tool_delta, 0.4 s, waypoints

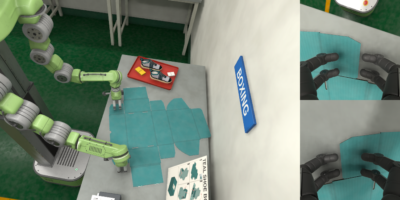R -83 1211 434, -3 98 21, -15 -21 97, 43, tips 18 -30 130, 18 30 130, -18 30 130, -18 -29 130. L -144 1211 825, 3 98 -21, -15 21 97, 44, tips 18 30 130, 18 -30 130, -18 -30 131, -18 29 130. Base. Camera 2014, 6 80 59, 100 -7 0

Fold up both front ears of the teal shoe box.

R500503502500500500501t500499501i500500500m500500500r500500500 L501498502500500500501t500499500i500500500m500500499r500501500 B500500500
